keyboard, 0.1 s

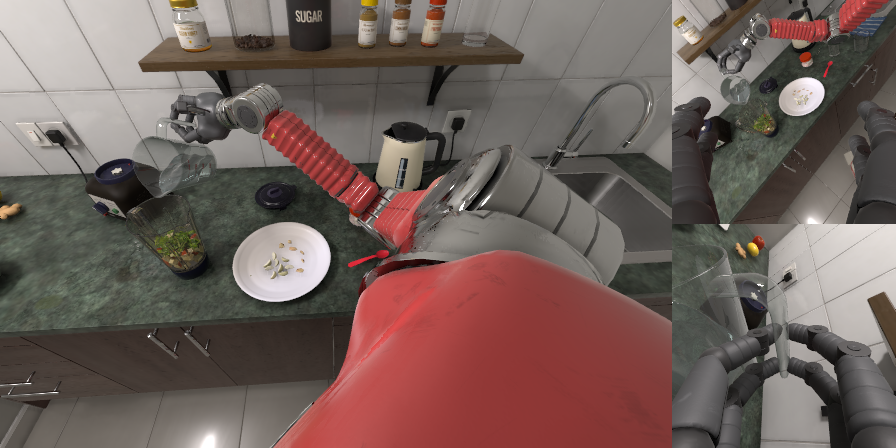R -351 316 611, -87 32 38, -2 -79 61, 1, tips 19 -8 146, 18 9 145, -18 8 145, -18 -10 146. L -368 135 45, 41 48 78, 69 40 -61, 126, tips 18 74 147, 18 -74 147, -18 -74 147, -18 74 147. Camera 655, 0 73 68, 100 0 0

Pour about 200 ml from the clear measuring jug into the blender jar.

R> r1 s1 i1 x1
